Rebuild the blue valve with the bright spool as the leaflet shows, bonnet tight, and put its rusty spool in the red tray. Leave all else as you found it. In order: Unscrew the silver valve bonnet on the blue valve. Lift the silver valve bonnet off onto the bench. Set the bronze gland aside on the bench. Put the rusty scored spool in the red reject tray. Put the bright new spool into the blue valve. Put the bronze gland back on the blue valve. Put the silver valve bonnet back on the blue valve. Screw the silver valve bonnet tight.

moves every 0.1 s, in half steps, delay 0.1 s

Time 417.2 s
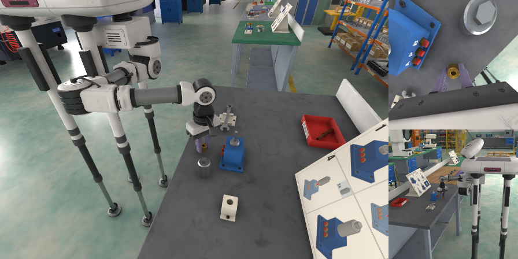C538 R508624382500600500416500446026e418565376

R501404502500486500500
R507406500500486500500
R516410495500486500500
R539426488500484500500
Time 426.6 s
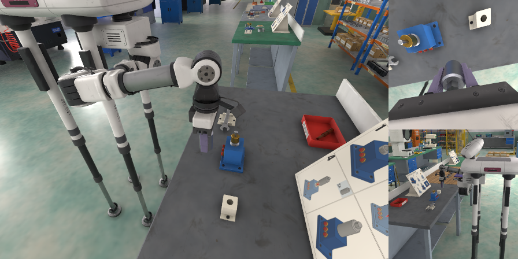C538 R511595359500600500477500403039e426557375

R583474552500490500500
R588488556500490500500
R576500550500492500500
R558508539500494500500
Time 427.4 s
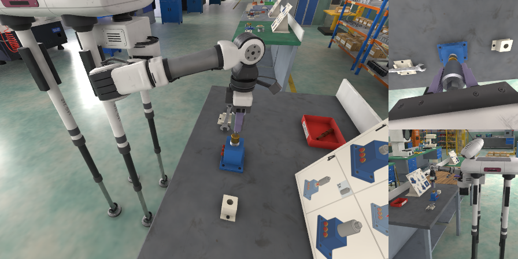C538 R535594375499600500487500401039e446555372

hold
R497498500
R497500500
R499512498
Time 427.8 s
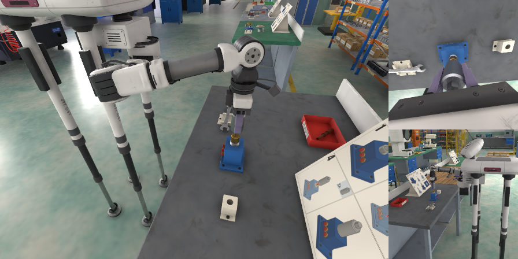C538 R535595375500600500487500401039e446555372

R499526498
R499542498
R500548500
R501542502
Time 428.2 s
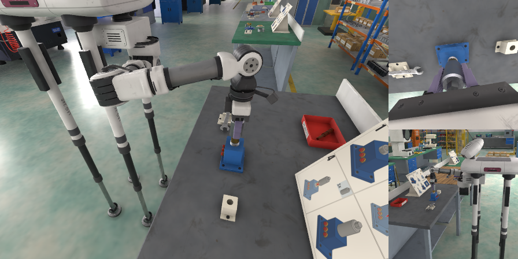C538 R534602374500600500487500401039e445558371

R498530501
R498522501
R498518501
R500510500
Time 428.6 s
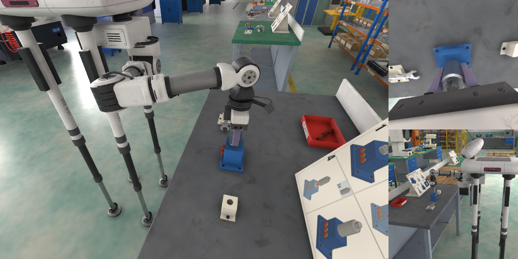C538 R534609375500600500487500401039e445562371

hold
hold
R499500498500514500500
R499502498500532500500
R499502498500552500500
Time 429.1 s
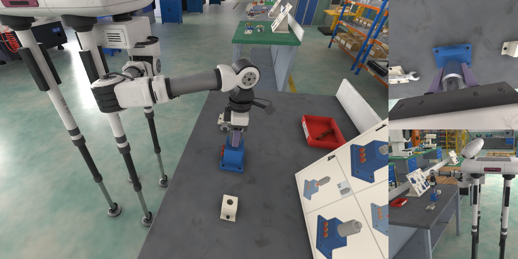C538 R535609375500600500484500401039e445562371

R500502500500568500500
R500502500499588498500
R499502498499604498500
R499502498500612500500
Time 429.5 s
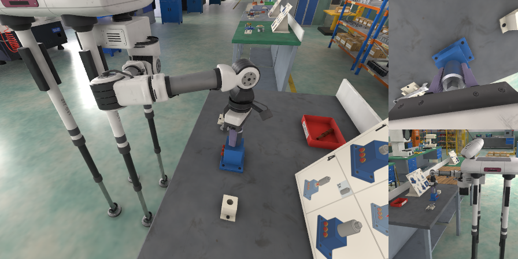C538 R535609375500600500440500420039e445560371

R499500498500616500500
R499500498500618500500
R499500498500620500500
R499500498500620500500
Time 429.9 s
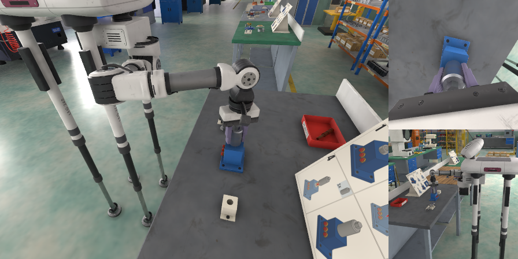C538 R535609375500600500400500491039e444556372

R499500498500618500500
R499500498500618500500
R499500498500618500500
R499500498500618500500
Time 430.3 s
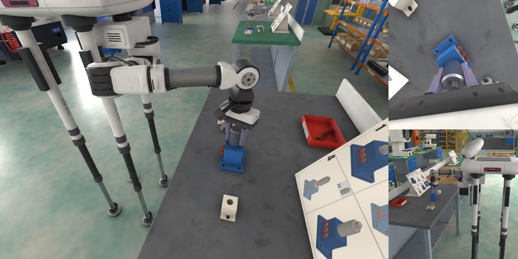C538 R535610375500600500428500569039e444552373

R499500498500620500500
R499500498500620500500
R499500498500618500500e500490503
R499500498500618500500e498498501
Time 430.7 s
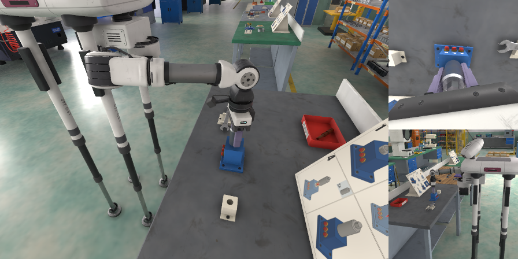C538 R535610375500600500506500600039e444546374

R499500498500618500500
R499500498500620500500e500500500
R499500498500620500500e499504498
R499500498500618500500e499504498
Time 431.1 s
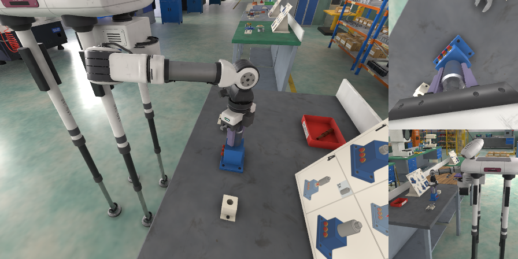C538 R535610375500600500586500552039e444545375

R499500498500618500500e499506498
R499500498500618500500
R499500498500618500500e500498500
R499500498500620500500e499504498
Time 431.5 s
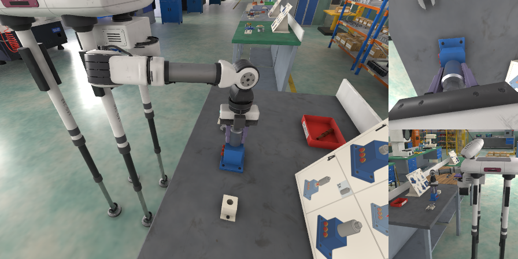C538 R535610375500600500598500479039e444545375

R499500498500616500500
R499500498500596500500
R499500498500570500500
R499500498500538500500
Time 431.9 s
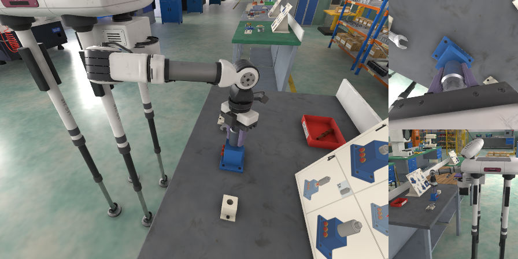C538 R535610375500600500554500416039e444543375

hold
hold
R499502498500500500510
hold
hold
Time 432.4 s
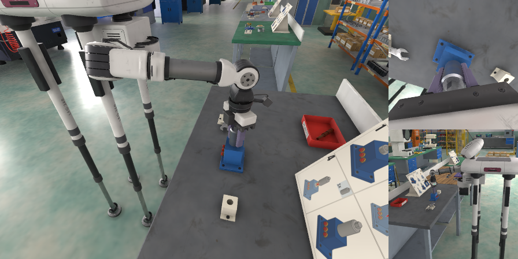C538 R535610375500600500538500408039e445542376

hold
hold
hold
R500500500500496500500
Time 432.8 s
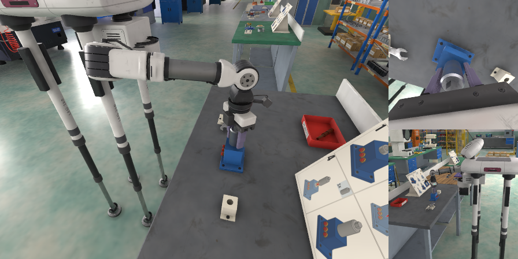C538 R534610374500600500538500408049e444542376

R500500500500474500500
R500498500500448500500
R501498502500416500500e497528490
R500500500500392500500
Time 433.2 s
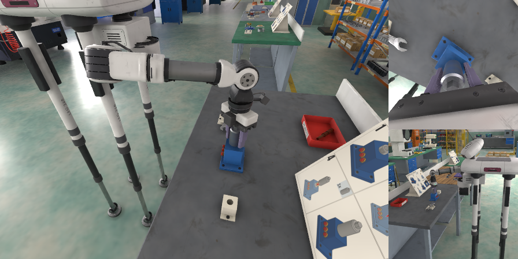C538 R534610374500600500561500421049e444543375

R500502500500382500500
R500500500500380500500
R500500500500378500500
R500500500500378500500
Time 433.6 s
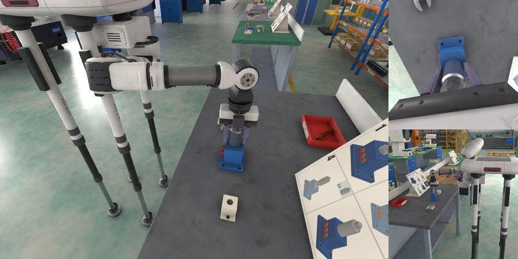C538 R534610374500600500600500505049e444551373

R500500500500378500500
R501500502500378500500
R500500500500378500500e501528494
R500500500500378500500
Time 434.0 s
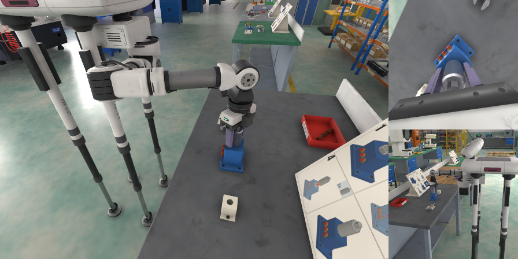C538 R534610375500600500568500574049e444555372

R500500500500378500500
R500500500500378500500
R500500500500378500500
R500500500500378500500
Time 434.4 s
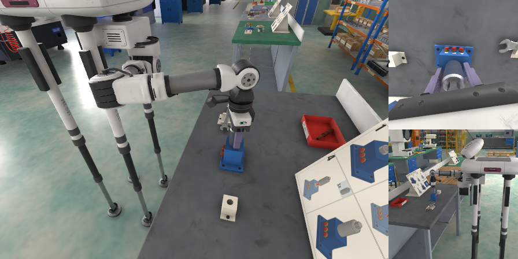C538 R534610375500600500475500597049e444560371

R500500500500378500500
R500498500500378500500
R501500502500378500500
R500500500500380500500
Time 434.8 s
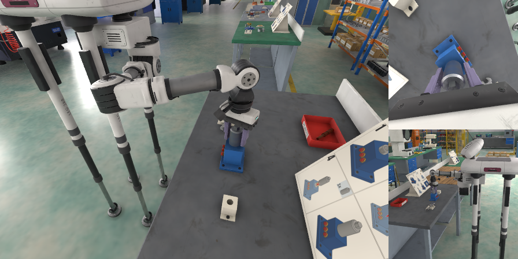C538 R535609374500600500414500551049e445563371

R500500500500380500500e503520498
R500500500500378500500
R501500502500378500500e500500500
R500500500500378500500e494482502
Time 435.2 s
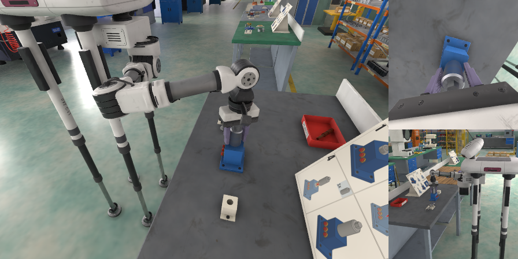C538 R535610375500600500406500467049e445566370

R499498498500378500500
R500498500500382500500
R500500500500402500500
R500500500500428500460
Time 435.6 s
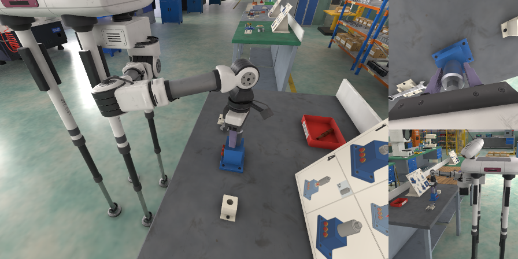C538 R534609375500600500464500407049e445565370

R500500500498462501460
R500500500498486501460
R500500500500498500460
R500500500500504500490
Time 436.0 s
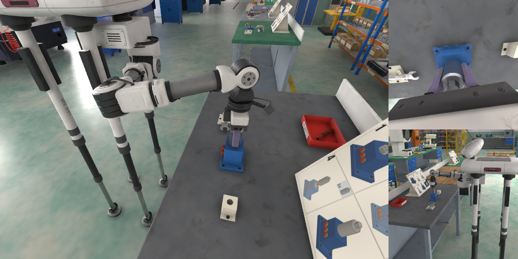C538 R534609375500600500488500401039e445566370

R500500500500526500490
R500500500500552500490
R500500500500584500500
R500500500500608500500
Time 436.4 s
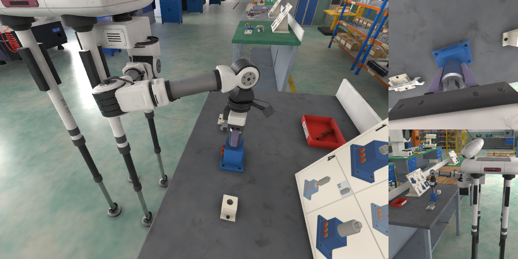C538 R534609375500600500463500407039e445565370

R500500500500620500500
R500500500500622500500
R499500498500622500500
R499500498500622500500
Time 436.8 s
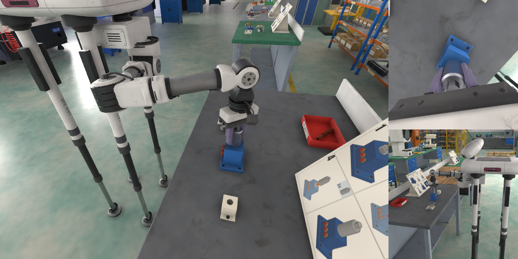C538 R535609375500600500405500468039e445562371

R499500498500622500500
R499500498500622500500
R499500498500622500500
R499500498500622500500
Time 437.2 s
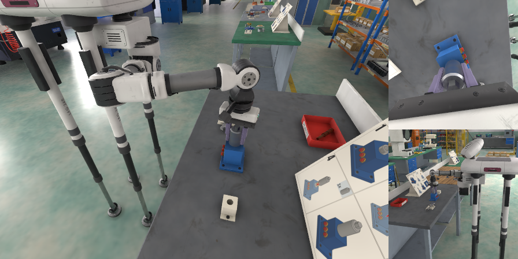C538 R535609375500600500421500562039e444557372

R499500498500622500500
R499500498500622500500
R499500498500622500500
R499500498500622500500
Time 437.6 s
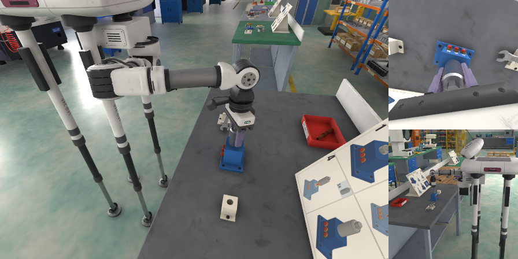C538 R535610375500600500487500599039e444553372

R499500498500622500500
R499500498500622500500
R497500500500622500500
R497500500500622500500e499474508
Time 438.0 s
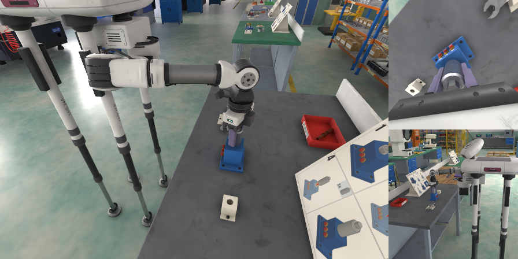C538 R535610375500600500576500565039e444546374

R497500500500622500500e500500500
R499500498500622500500e500500500
R499500498500622500500e500502500
R499500498500622500500e499506498
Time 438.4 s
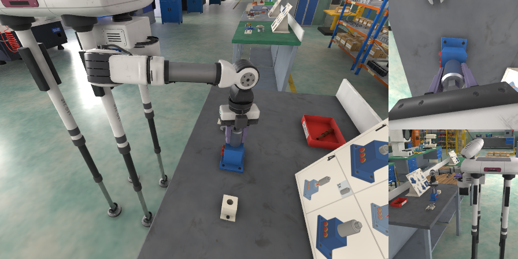C538 R535610375500600500598500482039e444545375

R499500498500622500500
R499500498500618500500
R499500498500598500500
R499500498500572500500e501486504
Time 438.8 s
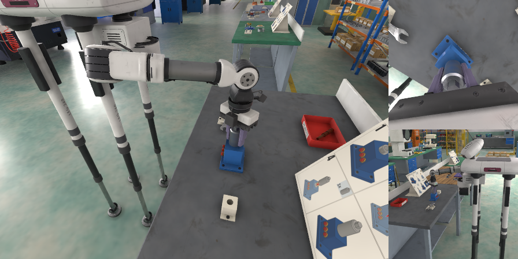C538 R535610375500600500560500420039e444543375

R499500498500540500500
hold
hold
hold
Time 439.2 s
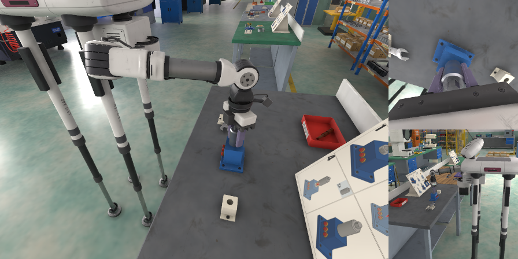C538 R535610375500600500538500408039e444541376

R499500498500500500510
hold
hold
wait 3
R501500502500486500500
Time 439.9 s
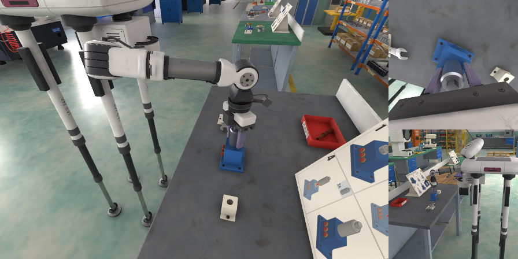C538 R534610374500600500538500408049e444541376

R501500502500462500500
R501500502500432500500
R500500500500402500500
R500500500500384500500
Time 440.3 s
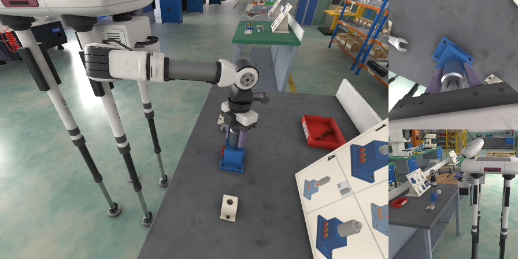C538 R535610375500600500561500421049e444543375

R500500500500380500500
R500500500500378500500
R500502500500378500500e500536490
R500500500500378500500
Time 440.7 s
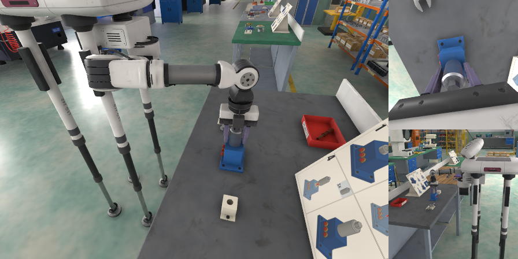C538 R534610375500600500600500494049e444549374

R500500500500378500500
R500500500500378500500
R500502500500378500500
R500500500499378498500
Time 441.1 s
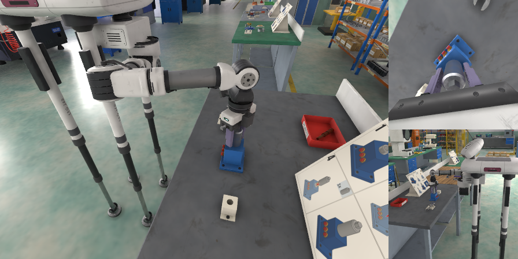C538 R534610375500600500567500574049e444555372

R500500500499380498500
R500500500500380500500
R500500500500378500500
R500500500500378500500
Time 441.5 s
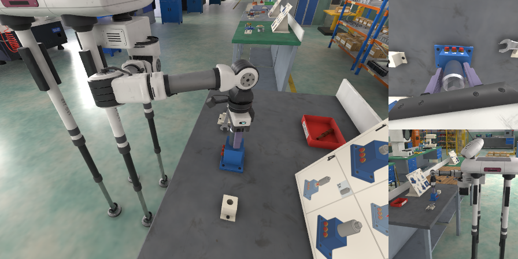C538 R534610375500600500486500599049e444559371

R500500500498378501500
R500500500498378501500e508522497
R500500500500378500500
R500500500500378500500
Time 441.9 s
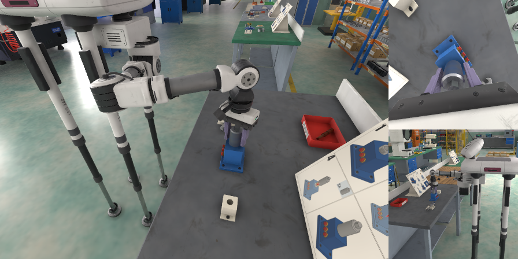C538 R534610375500600499414500552049e445563371

R500500500500378500500
R501500502500378500500
R500500500500378500500
R500500500500378500500e497482502
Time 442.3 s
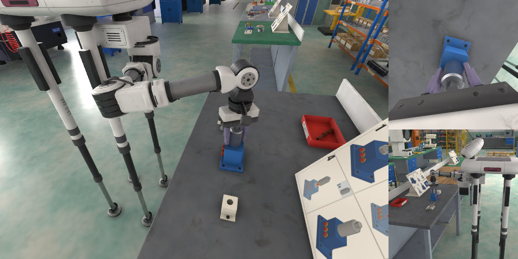C538 R535610375500600500406500466049e445566370

R500500500498378501500
R500500500498392501500
R500502500501414502500
R500500500500446500460
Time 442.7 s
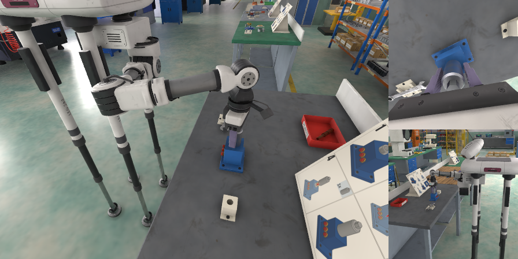C538 R534610375500600499463499407049e445565370

R500500500500476500460
R500500500500494500460
R500500500500500500460
R500500500500500500490
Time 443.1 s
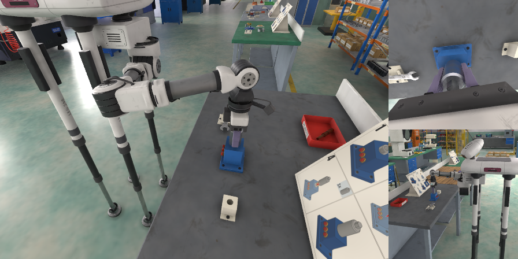C538 R534610375500600500487500401039e445566370

R500500500500500500490
R500500500500514500490
R500500500500538500500
R500500500500568500500
R500500500500598500500
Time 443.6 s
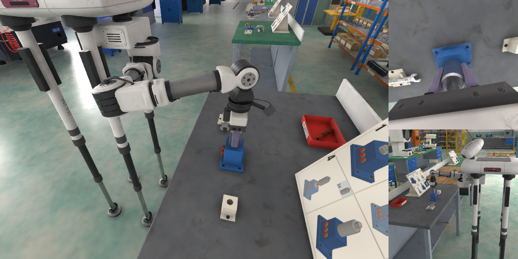C538 R534610375500600500476500403039e445565370

R500500500500614500500
R500500500500620500500
R499500498500622500500
R499500498500622500500
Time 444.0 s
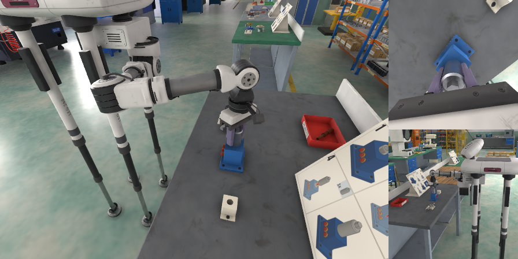C538 R535610375500600500415500448039e445562371

R499500498500622500500
R499500498500622500500
R499500498500622500500
R499500498500622500500
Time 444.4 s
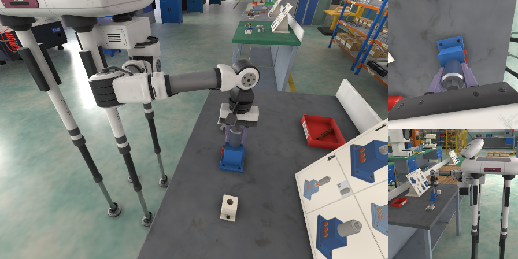C538 R535610375500600500405500533039e444558371

R499500498500622500500
R499500498500622500500
R499500498500622500500
R499500498500622500500
